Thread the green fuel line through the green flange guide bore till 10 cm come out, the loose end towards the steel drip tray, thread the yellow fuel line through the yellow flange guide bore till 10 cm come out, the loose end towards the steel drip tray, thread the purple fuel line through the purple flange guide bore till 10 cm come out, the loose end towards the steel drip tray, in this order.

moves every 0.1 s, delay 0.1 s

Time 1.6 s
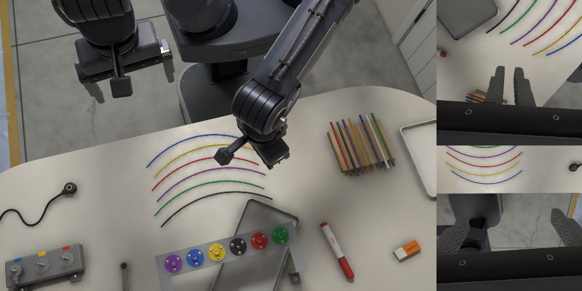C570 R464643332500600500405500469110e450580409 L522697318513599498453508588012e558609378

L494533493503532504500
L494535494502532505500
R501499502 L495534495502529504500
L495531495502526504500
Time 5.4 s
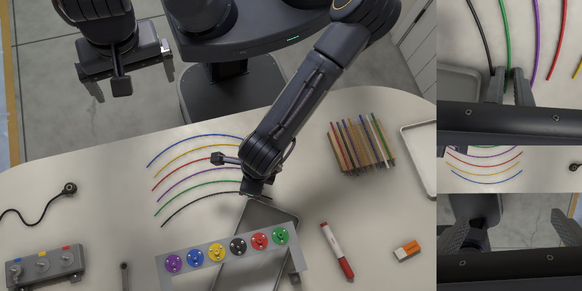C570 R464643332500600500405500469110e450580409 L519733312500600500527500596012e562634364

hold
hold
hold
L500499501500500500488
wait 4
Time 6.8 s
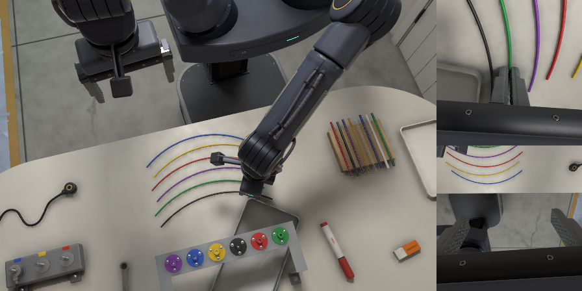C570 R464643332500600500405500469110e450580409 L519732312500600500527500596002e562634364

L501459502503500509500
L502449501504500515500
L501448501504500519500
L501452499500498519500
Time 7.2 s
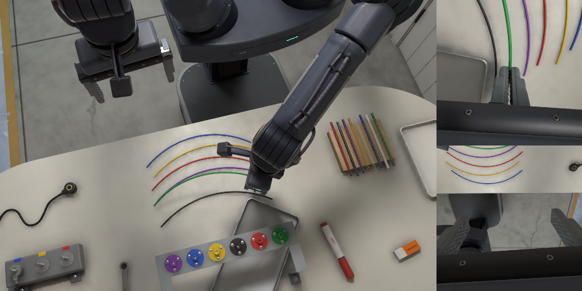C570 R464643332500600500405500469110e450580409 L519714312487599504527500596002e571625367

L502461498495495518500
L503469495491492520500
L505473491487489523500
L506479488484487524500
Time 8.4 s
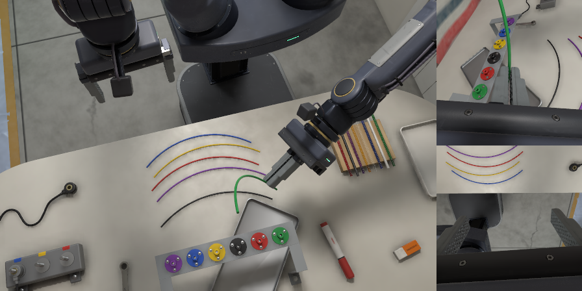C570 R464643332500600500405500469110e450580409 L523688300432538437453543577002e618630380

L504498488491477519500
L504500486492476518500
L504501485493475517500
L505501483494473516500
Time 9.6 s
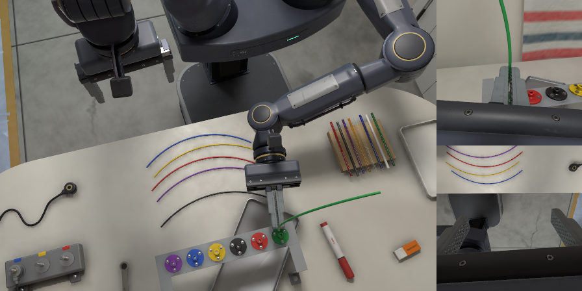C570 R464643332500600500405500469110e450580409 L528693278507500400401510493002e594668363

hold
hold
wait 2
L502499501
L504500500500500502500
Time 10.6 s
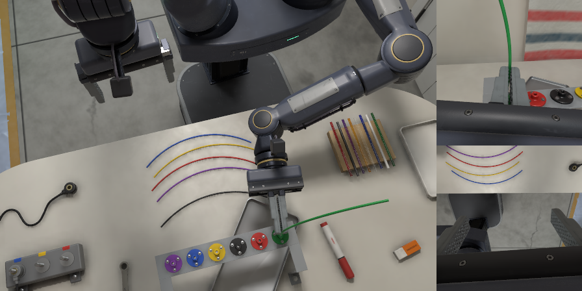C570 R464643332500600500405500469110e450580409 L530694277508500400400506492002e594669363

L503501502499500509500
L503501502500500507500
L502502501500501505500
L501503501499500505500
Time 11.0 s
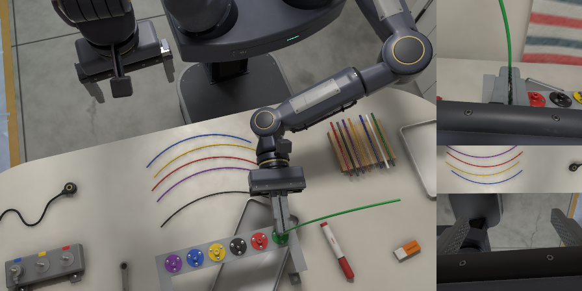C570 R464643332500600500405500469110e450580409 L531695277508500400400495492002e595672364

L502504501499500506500
L502504501499500506500e502510502
L502505501499500506500e501511502
L502505501e501508502
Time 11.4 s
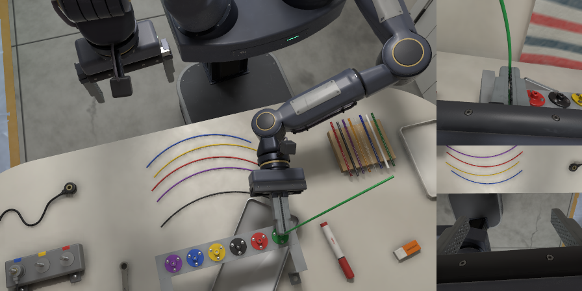C570 R464643332500600500405500469110e450580409 L531697277508500400401487492002e596675364

L501504501
L500504501
L500504501
L500502501
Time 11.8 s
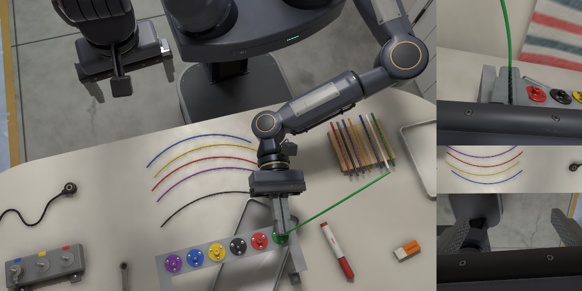C570 R464643332500600500405500469110e450580409 L532699277508500400402484492002e596677365

L501501501
hold
hold
hold
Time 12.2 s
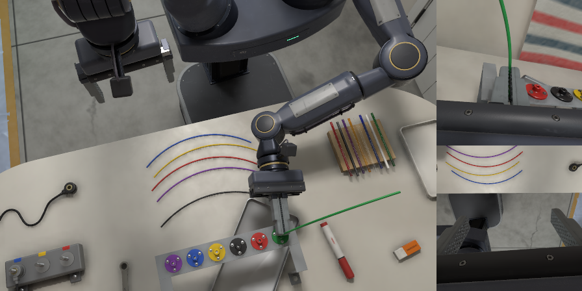C570 R464643332500600500405500469110e450580409 L532700277508500400402484492002e596678365

hold
L501499501500500500517
hold
hold
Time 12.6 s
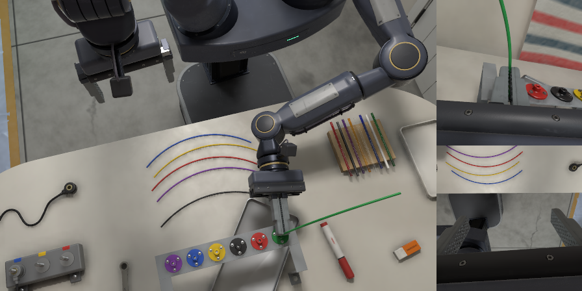C570 R464643332500600500405500469110e450580409 L532700277508500400402484492002e596678365

hold
L500499501
hold
hold
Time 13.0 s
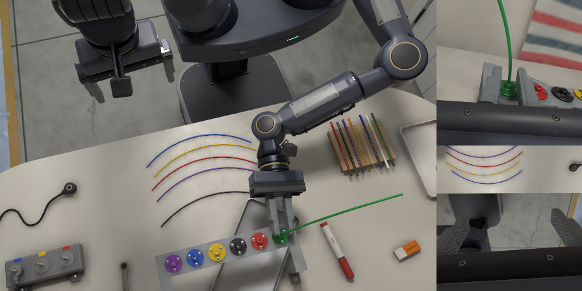C570 R464643332500600500405500469110e450580409 L532700277508500400402484492019e596678365

hold
hold
hold
hold
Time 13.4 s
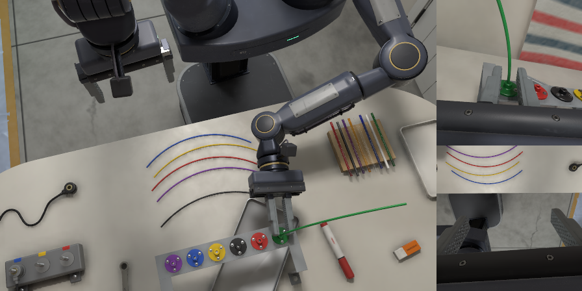C570 R464643332500600500405500469110e450580409 L532700277508500400402484492019e596678365

hold
hold
hold
L503489499501500506500
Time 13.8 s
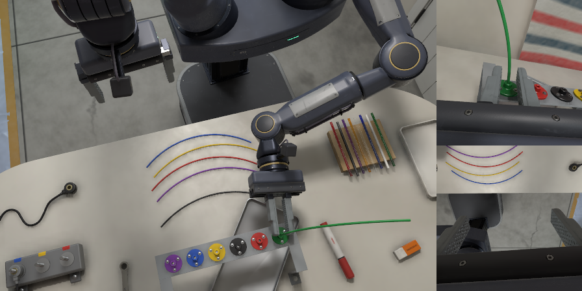C570 R464643332500600500405500469110e450580409 L531700277508500400402484492019e596678365

L505479496502501511500
L508473494503502514500
L511470494504502517500e516492504
L513470495504502518500e519493506
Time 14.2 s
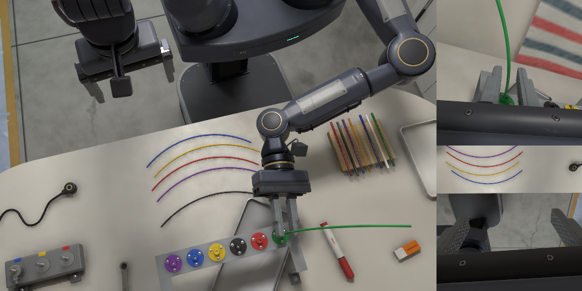C570 R464643332500600500405500469110e450580409 L533693275506504400405471493019e599675365

L514470496504503518500e520492507
L516471499503504517500e523491509
L517472502503504517500e523493510
L515478503502503514500e520497510
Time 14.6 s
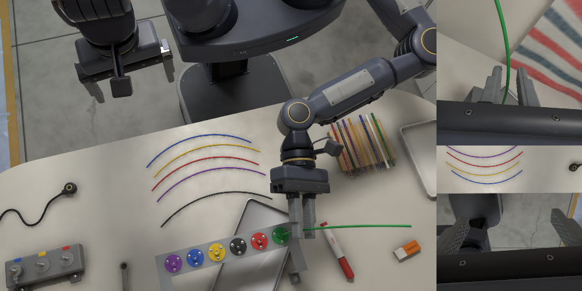C570 R464643332500600500405500469110e450580409 L539680273500511401416447494019e608671368

L511485503501502510500
L506492502501502505500
hold
hold
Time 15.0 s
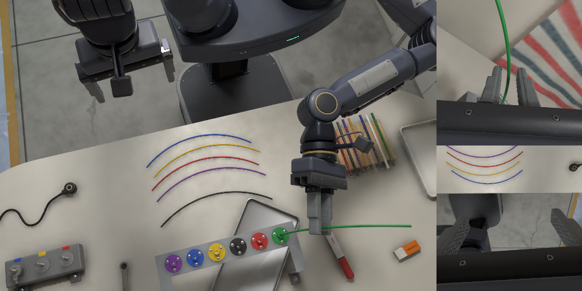C570 R464643332500600500405500469110e450580409 L544674273494514401425434495019e614670371

hold
hold
L500499501500500500480
hold
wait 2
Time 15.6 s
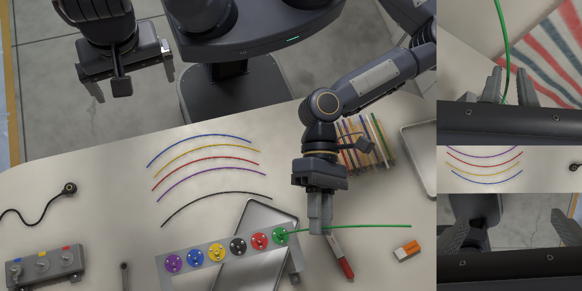C570 R464643332500600500405500469110e450580409 L544674273494514401425434496015e614669371

hold
hold
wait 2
L497502503500496497500
L493506504500492493500
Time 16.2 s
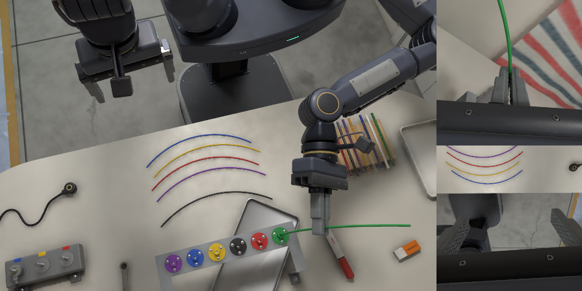C570 R464643332500600500405500469110e450580409 L544674273494514401425434496002e614669371

L489511504500489489500
L488514504501487487500
L488515504502487487500
L489516503503486486500e462501487
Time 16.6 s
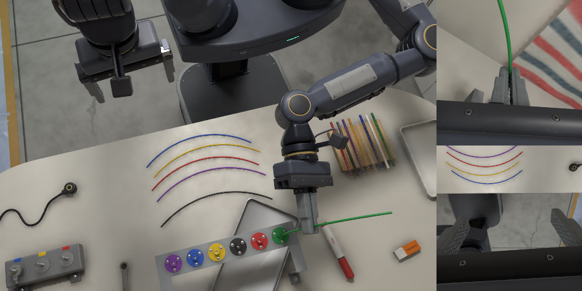C570 R464643332500600500405500469110e450580409 L540678274510514402417446484002e604668366

L491517502504486486500e460505489
L492517501505486487500
L493517501505487488500
L494517501506487488500
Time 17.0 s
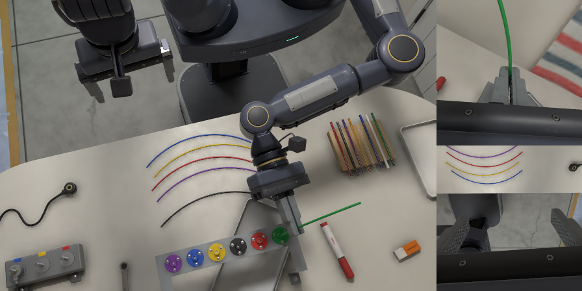C570 R464643332500600500405500469110e450580409 L535686275533515407414465464002e587669361

L497515501505489489500
L498512501504493492500
L499510501503496494500
L499508500503499495500
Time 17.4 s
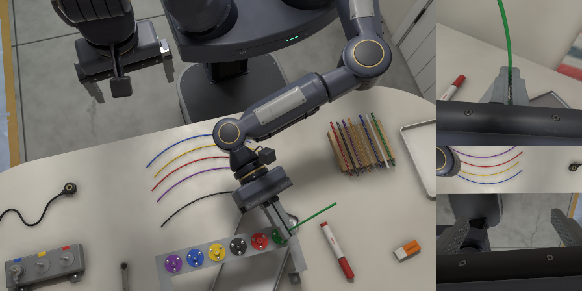C570 R464643332500600500405500469110e450580409 L533693275550514415416482448002e573671360

L499506501502500497500
L500504501501500498500
L500502501
hold
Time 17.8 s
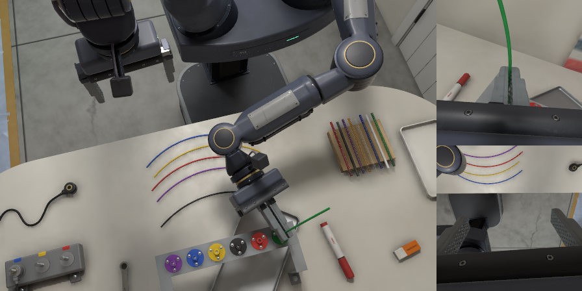C570 R464643332500600500405500469110e450580409 L533696274552514416416489447002e570672360

hold
L501500501500500500510
hold
hold
hold
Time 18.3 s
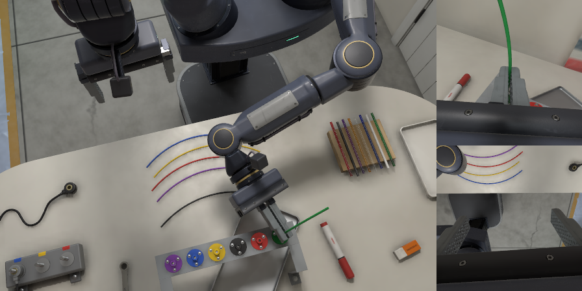C570 R464643332500600500405500469110e450580409 L533696274552514416416489446010e570672360

L501499501
hold
hold
L500498502
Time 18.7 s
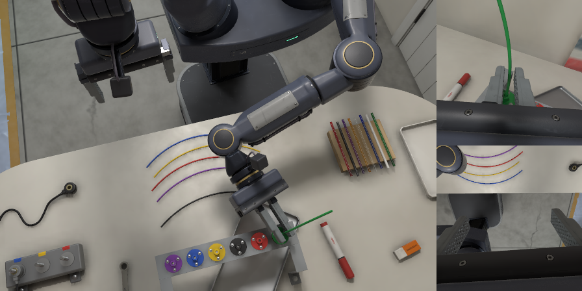C570 R464643332500600500405500469110e450580409 L533696274552514416416489446012e570672360

L496495509499500500503
L492491517498501500500
L487490528495506499500
L485491536491512499500e520501500
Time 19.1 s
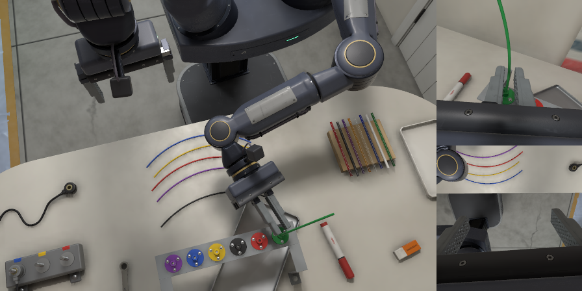C570 R464643332500600500405500469110e450580409 L530694279551512415415488448013e570671360

L486494536491521500494e536501502
L491498529493527501500e548497505
L493501524497531501500e556492509
L494502519500533500500
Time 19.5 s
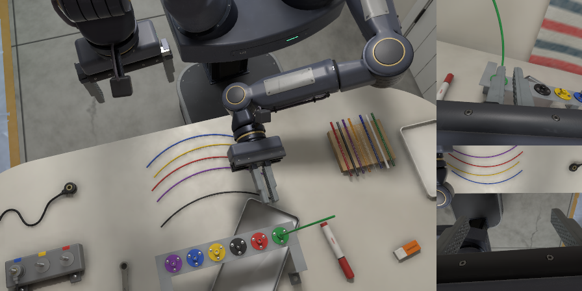C570 R464643332500600500405500469110e450580409 L525693293519502402403484481009e585670361

L495502517501533497500
L495503516502532495500
L495503516504531492500e545473521
L496504517504531489500
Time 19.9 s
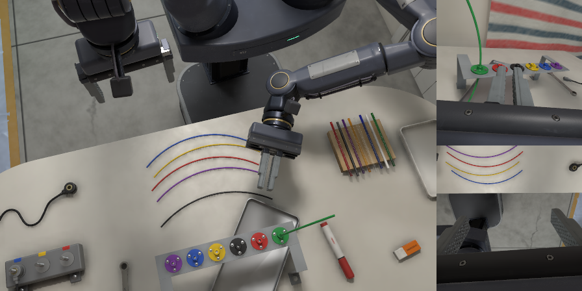C570 R464643332500600500405500469110e450580409 L522694300472505404405489527009e607662367

L496505518504530487500
L496507518505529485500
L496507518506528483500
L497508519506527481500
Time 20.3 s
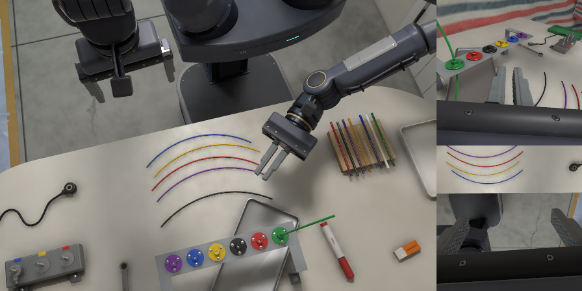C570 R464643332500600500405500469110e450580409 L520696307437520425424503565009e621650376

L498509519507525480500
L498509519508523478500
L497510520508523477500
L496511520508522477500
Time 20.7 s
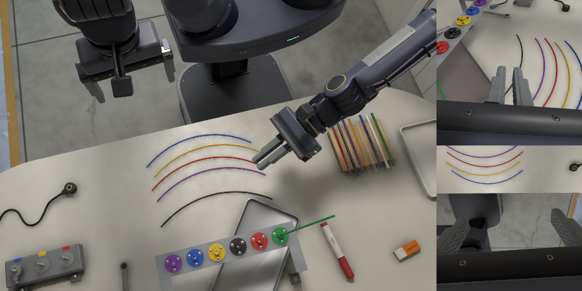C570 R464643332500600500405500469110e450580409 L519700315425549455456514589009e622637380

L497513521509520475500
L497515522508519474500
L497517522507518473500
L498519522506516473500
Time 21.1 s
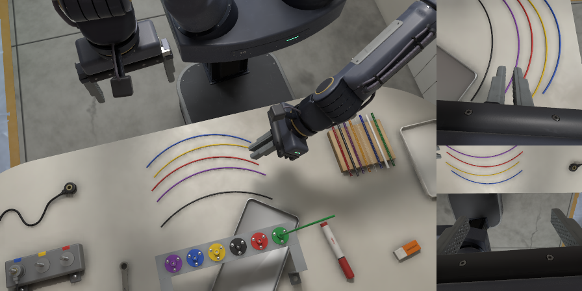C570 R464643332500600500405500469110e450580409 L517707324440578484490513599009e610625377

L498520521504515472500
L499522519503515472500
L499522517501514474500
L499521513499512478500
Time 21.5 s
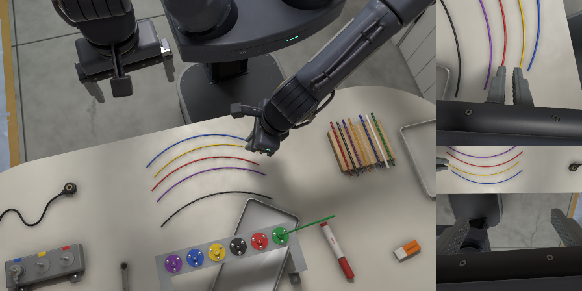C570 R464643332500600500405500469110e450580409 L517716333475597499517506598009e588618373

L500520510499508483500
L500521509500504487500
L501517505500501492500
L501511503
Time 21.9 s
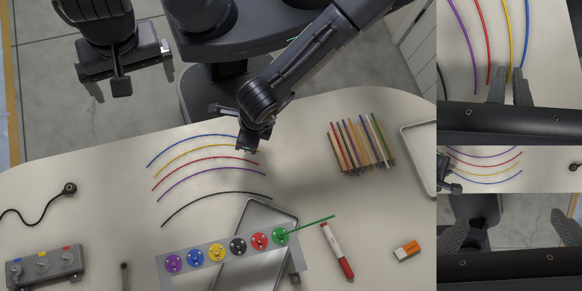C570 R464643332500600500405500469110e450580409 L516726336498600500528501596009e571619371

L500505502500500499500
hold
hold
hold
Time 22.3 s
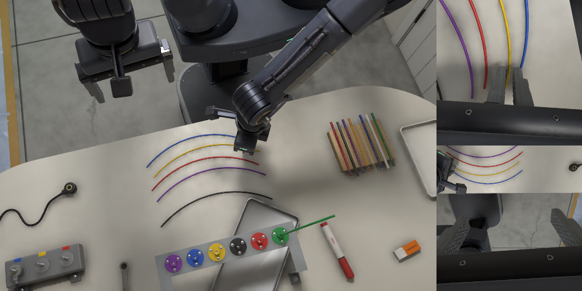C570 R464643332500600500405500469110e450580409 L516728337500600500528500596009e568620370

L502502500
L503506499
L503508499
L502508500500501500500
L501507501
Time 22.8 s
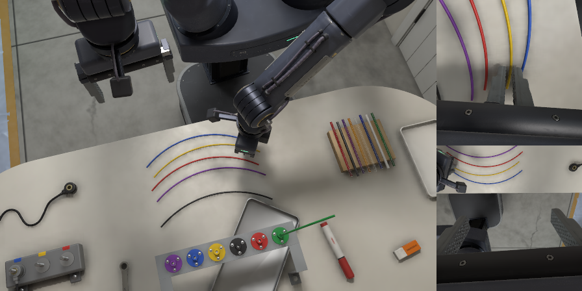C570 R464643332500600500405500469110e450580409 L517730336500600500528500596009e568622369

L501505501
L501503501
L500502501
hold
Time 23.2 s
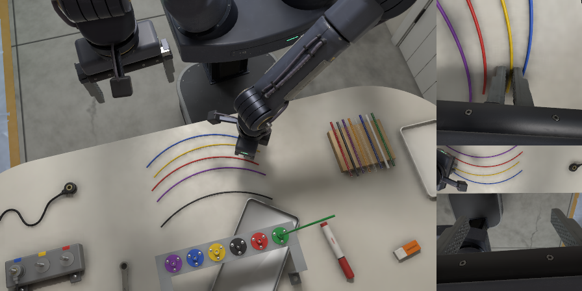C570 R464643332500600500405500469110e450580409 L517733336500600500529500596009e567623368

hold
L501499501500500500491
hold
hold
hold
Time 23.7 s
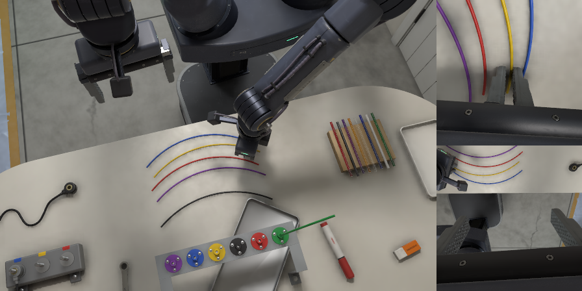C570 R464643332500600500405500469110e450580409 L517733336500600500529500596006e567623368

hold
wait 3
L500491501
L500480501500500501500
L500467502501500505500
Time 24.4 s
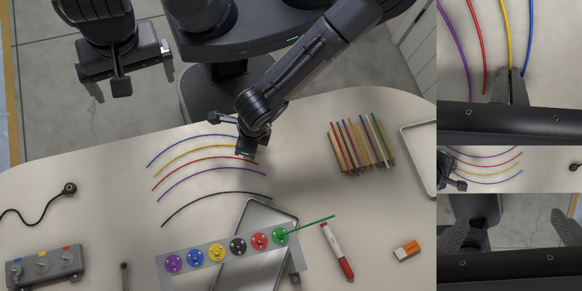C570 R464643332500600500405500469110e450580409 L517732336500600500529500596002e568623369

L501459502503500509500
L501450501505500515500
L500447500505499518500
L498453496501496518500
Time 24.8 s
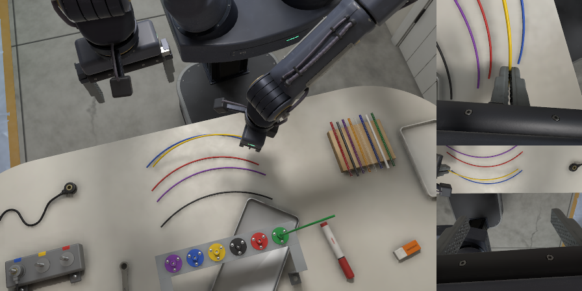C570 R464643332500600500405500469110e450580409 L517714336487599504529500596002e579615373

L496461490496493518500
L493467480492489520500
L490473472490486522500
L489479467489485524500
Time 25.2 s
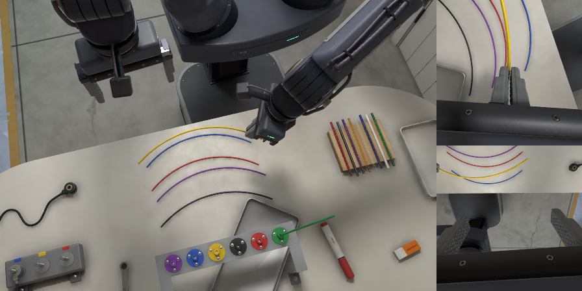C570 R464643332500600500405500469110e450580409 L515697331460592497518511598002e594612378

L489485468489485525500
L490490469491483526500
L491493472494483525500
L491494473496482525500
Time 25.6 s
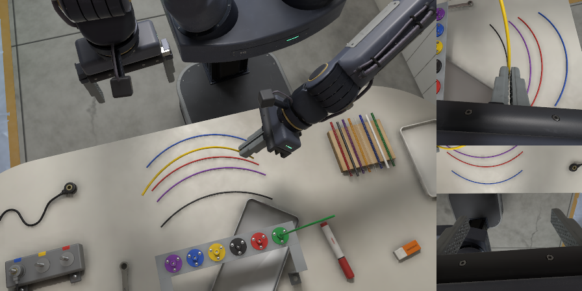C570 R464643332500600500405500469110e450580409 L510690317434570472487526596002e605618379

L491496474496481525500
L491497475496481525500
L492498474495480524500
L492498473495479522500
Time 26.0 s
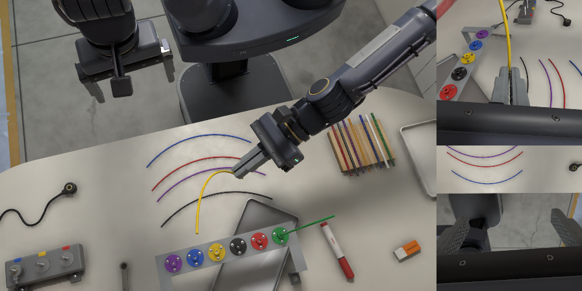C570 R464643332500600500405500469110e450580409 L506688304424540449452520586002e610632374

L492500473496478521500
L491501473496477520500
L492502472496475519500
L492503471497474518500
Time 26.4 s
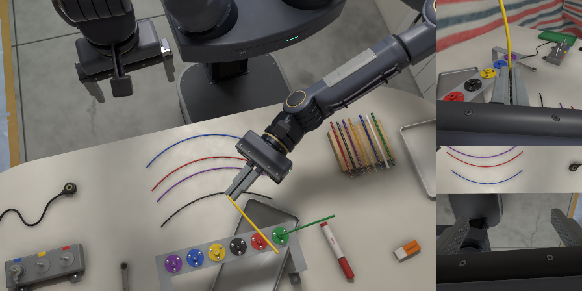C570 R464643332500600500405500469110e450580409 L503688292436514424424505565002e605647367

L493503472498474515500
L493505474499475512500
L494506476500478509500
L495507477501483506500e461521496
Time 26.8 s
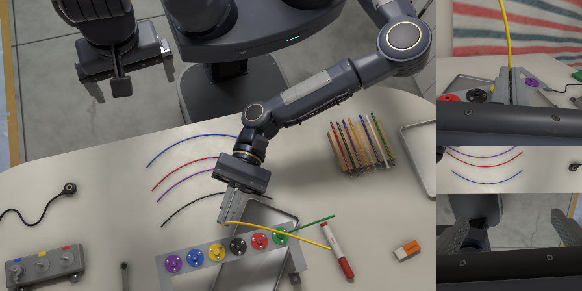C570 R464643332500600500405500469110e450580409 L500690279468500405406486532002e586660361

L496506479501489502500
L497505485500494500500
L498503492500498500500
L499501497
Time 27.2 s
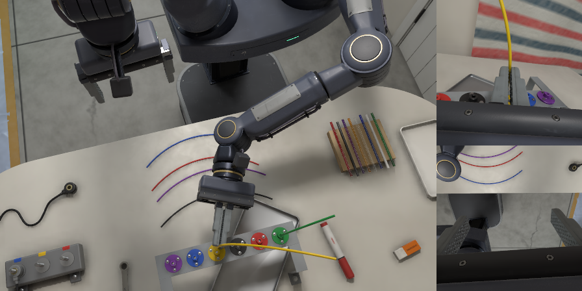C570 R464643332500600500405500469110e450580409 L498693270487499401403481513002e573666360

hold
hold
hold
hold
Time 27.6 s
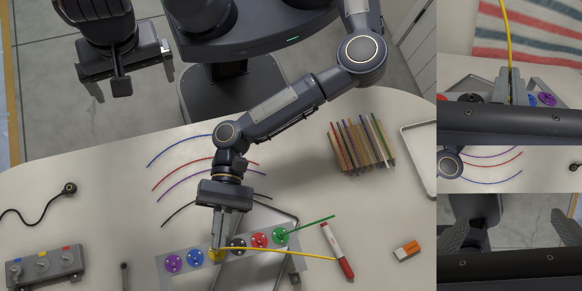C570 R464643332500600500405500469110e450580409 L498693269487500401403481513002e572667360

hold
L501500501
L502502500500500499500
L501503500
L501502501500500499500
L500501501
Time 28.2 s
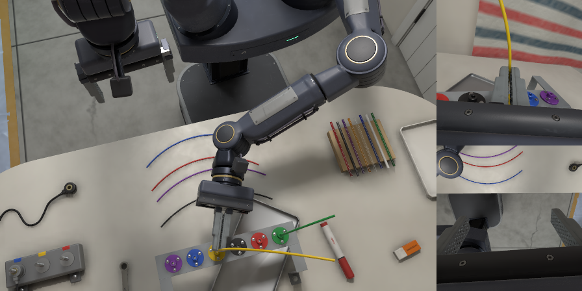C570 R464643332500600500405500469110e450580409 L498694268487500401403482513002e571667360

L501502501
L500503501500500499500
L501503501
L500504501
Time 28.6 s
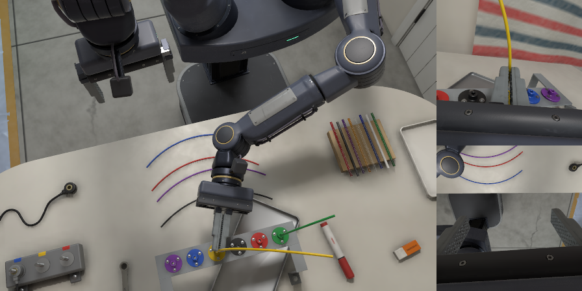C570 R464643332500600500405500469110e450580409 L498696268487500401402483513002e571668360

L500505501
L500504502501500500500
L500504502
L500504501500500500500
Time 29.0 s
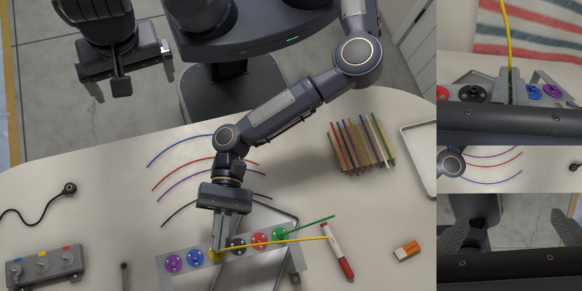C570 R464643332500600500405500469110e450580409 L498698268487501401402483513002e570669360

L500504501
L500503501
hold
hold
